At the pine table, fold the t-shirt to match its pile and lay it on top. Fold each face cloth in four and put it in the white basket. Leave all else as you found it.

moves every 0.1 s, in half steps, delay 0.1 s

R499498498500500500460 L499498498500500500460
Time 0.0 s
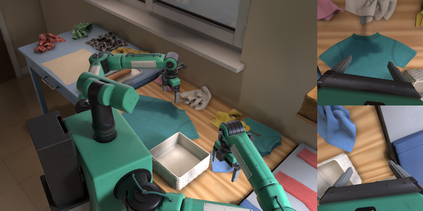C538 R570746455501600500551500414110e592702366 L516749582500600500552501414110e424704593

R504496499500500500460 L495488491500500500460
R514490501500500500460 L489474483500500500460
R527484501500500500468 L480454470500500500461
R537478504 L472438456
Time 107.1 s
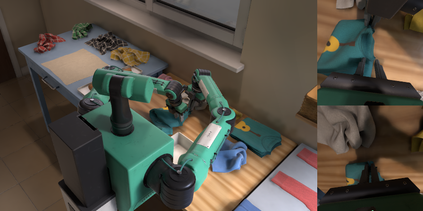C538 R545768581478598498569514429007e568710490 L528768559517597517570500428028e436723591

L505520496
L506526498
L506530498
L505530496
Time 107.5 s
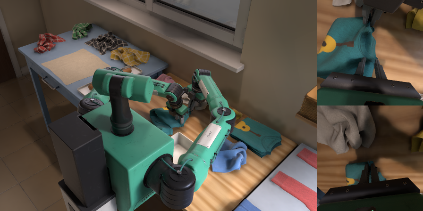C538 R545768581478598498569514429007e568711490 L529772559517597517570500428028e437725590

L503524497
L503516497
hold
hold
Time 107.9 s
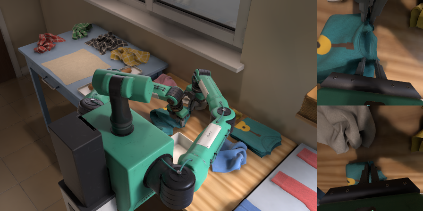C538 R545768581478598498569514429007e568710490 L530777559517597517570500429028e437727590

hold
hold
L500510497497500500490
L500510497497500500490
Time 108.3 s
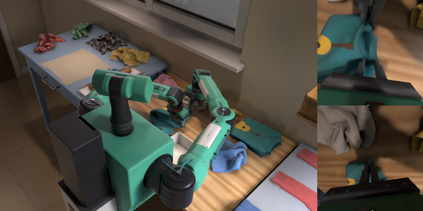C538 R545768581478598498569514429007e567711490 L530777559517597518570501429028e438727590

L502510496499502498490
L502508496499502498491
L500508497499500498492
hold
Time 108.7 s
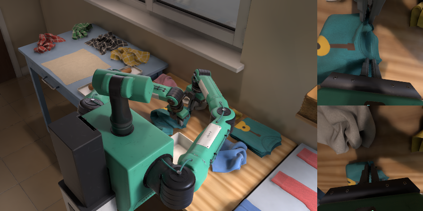C538 R545768581478598498569514429007e567711490 L530777559517597517570501428006e438727590

L500506497499500498495
hold
L499504496498500501500
hold
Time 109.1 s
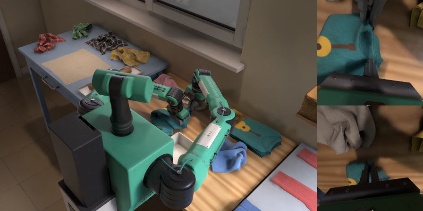C538 R545768581478598498569514429007e568711490 L530778559518597517570500428000e437727590

hold
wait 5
L501494494
L502486493e507488502
L503486495
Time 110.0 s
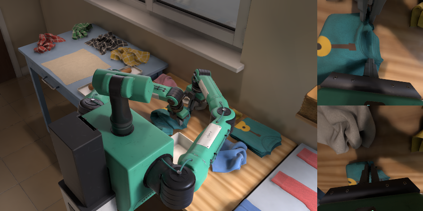C538 R545768581478598498569514429007e568711490 L530777558517597517570500428000e438727590

L502492496
hold
hold
hold
L504498492502500499528
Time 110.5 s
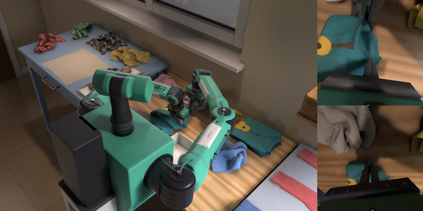C538 R545768581478598498569514429007e568711490 L531776558517597516570500428000e438726590

L507498487
L506498488
hold
hold
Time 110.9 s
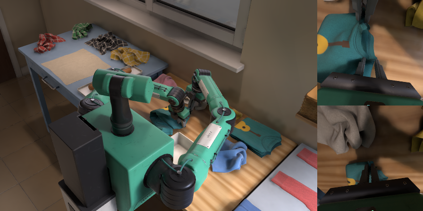C538 R545768581478598498569514429007e568711490 L532776556517597517570500428028e440726590

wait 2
L500508497
L500516497
L500514497
L499504498
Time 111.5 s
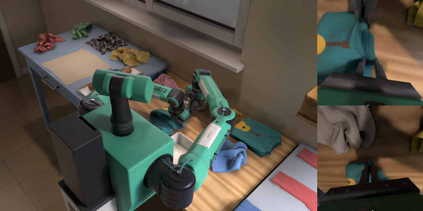C538 R545768581478598498569514429007e568711490 L532778556517597517570500428028e440727590

hold
hold
L500504497498500501490
L500504497498500501490
L499504498500500500490
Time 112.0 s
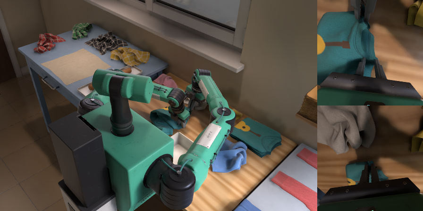C538 R545768581478598498569514429007e568711490 L532778556517597517570501428018e440727590

L499502498500500500491
L500502497499500498491
hold
L500502497500500500495
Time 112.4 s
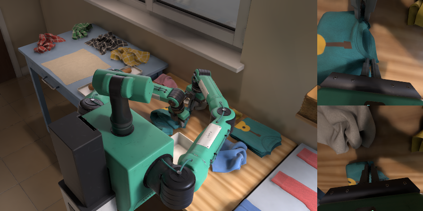C538 R545768581478598498569514429007e568711490 L531778556517597517570500428007e440727590

hold
hold
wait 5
R499494498 L494490502
R497486500 L486476509
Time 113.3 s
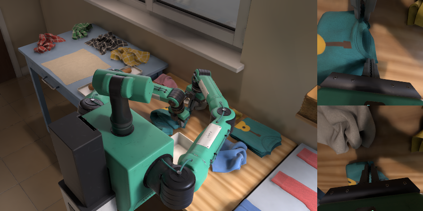C538 R545768581478598498569514429007e568711490 L531778556517597517570500428002e440727590

R494478499500502500500 L479456515502502499500
R492472499502504499500 L471444516502504499500
R489468499 L470438517
R487466497502502499500 L469440515500502500500
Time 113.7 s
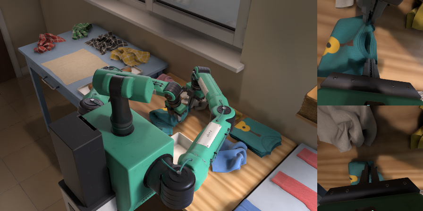C538 R544764582479598499568514428007e567709490 L527769560518597517568500427002e435723591

R487464497500504500500 L469440512502504499500
R487462497502506499500 L468440511502506499500
R483458495500510497500 L466438509502510499500e464464501
R479454494499514498500 L464438506500514500500
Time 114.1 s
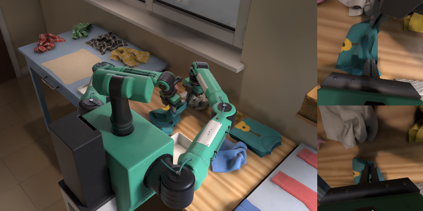C538 R541756582479598500565514425007e567705490 L520756563520597517566500425002e427717591

R474448493499516498500 L461436503500516500500
R471446490500518500500 L460436502502518499500
R471446487502518499500 L460440499502518499500
R475450485500518497500 L463444499500518500500
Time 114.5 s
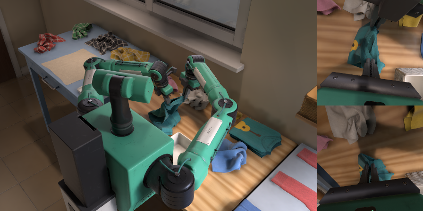C538 R536746581480598502556513418007e568699489 L512743564523596515556500417002e417711591

R476454483499520498500 L464448501500522500500
R479460481497524500500 L466454502502524499500
R482462478497526500500 L467458504502526499500
R483464475497528500500 L468462505500528500500
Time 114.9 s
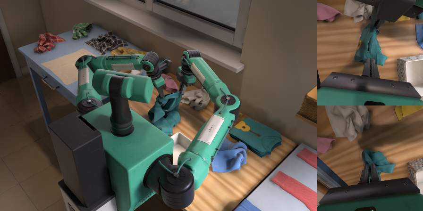C538 R531737578482598504542511410007e570693488 L504733565526596512542500409002e408707590

R483466475497530500500 L468464505500530500500
R481468477497530500500e507474489 L471466506502530499500
R482470478499530498500e505472491 L474468506502530499500
R484472477499530498500e505474491 L474470506500530500500
